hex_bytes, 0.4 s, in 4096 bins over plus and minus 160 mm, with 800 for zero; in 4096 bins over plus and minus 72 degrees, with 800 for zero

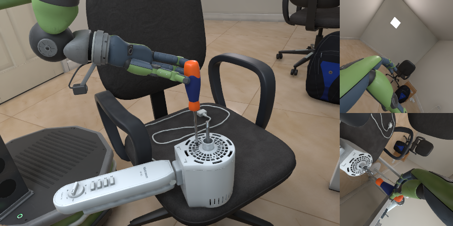R 4 207 484, 86 18 -48, 43 26 86, 21, tips 27 49 144, 23 87 145, 6 83 147. L -295 -27 1281, 96 27 -11, -14 12 -98, 118, tips 15 27 141, 23 -110 144, 6 -110 144. Camera 987, -5 52 86, 100 10 0

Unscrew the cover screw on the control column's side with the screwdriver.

806854785B448F38A1F2B8008008008008008008008008007FE7FD803800800800000800800800800800800800800800
